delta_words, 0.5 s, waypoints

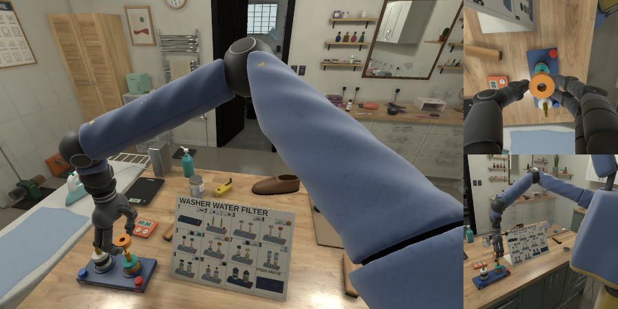R -361 596 454, -1 100 0, -31 -1 -95, 39, tips 0 -31 177, 15 31 178, -15 30 178. Base. Camera 787, 0 51 86, 100 0 0

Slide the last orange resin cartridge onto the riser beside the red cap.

R left 1 down 29 near 1 close 15t500511497i500491498m500493499 B500500500
